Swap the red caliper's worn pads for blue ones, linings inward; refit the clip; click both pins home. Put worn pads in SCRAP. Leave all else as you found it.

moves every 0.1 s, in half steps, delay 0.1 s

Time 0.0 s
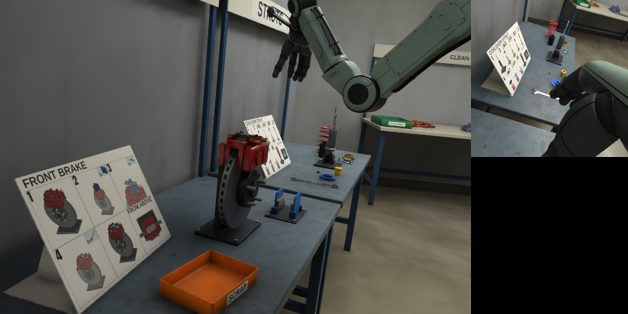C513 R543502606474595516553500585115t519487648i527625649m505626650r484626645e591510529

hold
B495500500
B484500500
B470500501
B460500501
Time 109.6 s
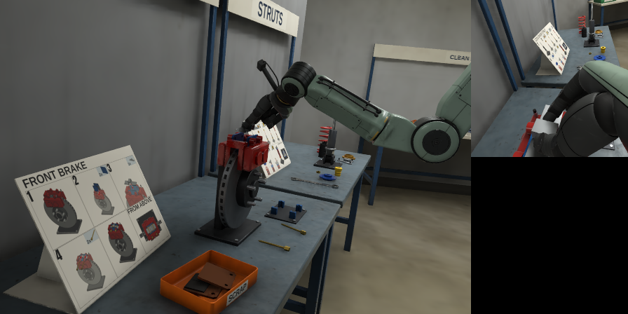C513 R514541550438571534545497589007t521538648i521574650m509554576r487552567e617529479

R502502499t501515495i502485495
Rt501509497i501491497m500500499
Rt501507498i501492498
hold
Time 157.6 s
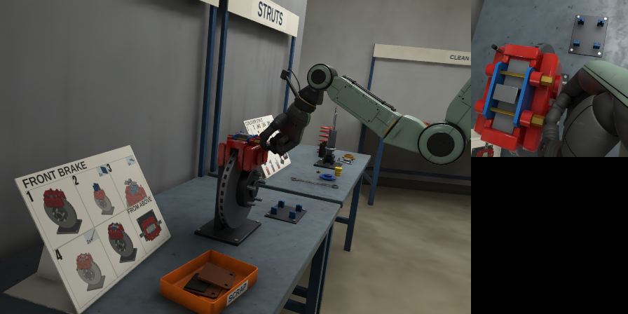C513 R523555536425561473530567568000t522547628i525562629m508552582r487550573e627532486

R502500499t500499500i500502501
R518498492t500491502i498512503m500500503r500499502
R540496482t500482503i497524502m500500506r500499505
R559490473t500478502i497525501m500500506r500499506
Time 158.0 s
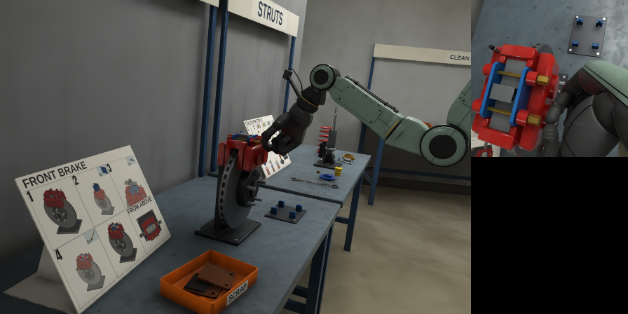C513 R527554534425561473530567568007t522538630i524575632m508552586r487549576e631534484

R564480470t500485501
R558476472t500491500
R545478479
R532484487t500499500
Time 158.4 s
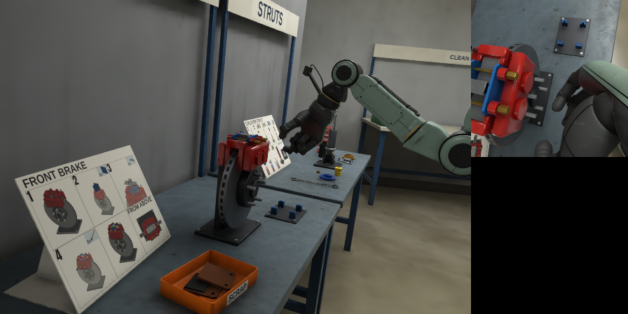C513 R540550529425561473530567568031t522522630i522591632m508552589r487548580e640537479

R517492493
hold
hold
hold
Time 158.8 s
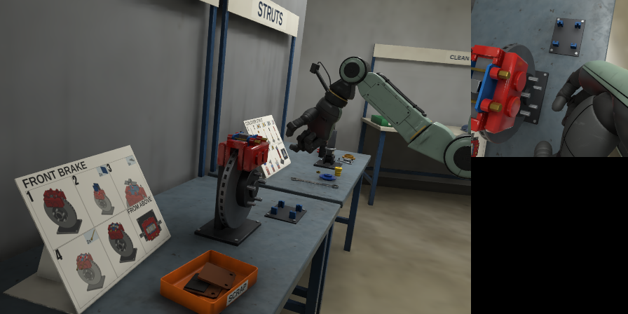C513 R542549528425561473530567568031t522522631i522591632m508552589r487548580e641537478

hold
hold
hold
hold
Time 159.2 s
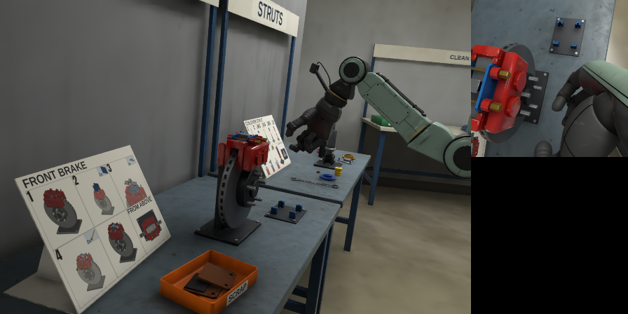C513 R542549528425561473530567568031t522522631i522591632m508552589r487548580e641537478

hold
hold
hold
hold
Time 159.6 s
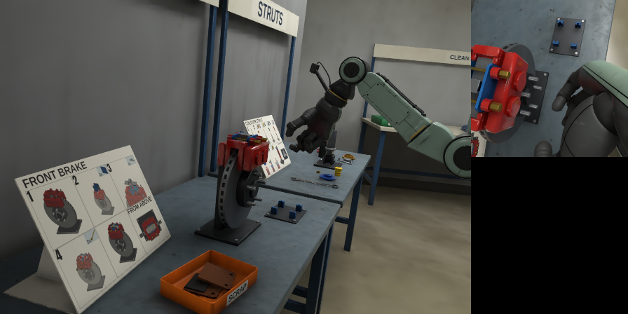C513 R542549528425561473530567568031t522522631i522591632m508552589r487548580e641537478

done
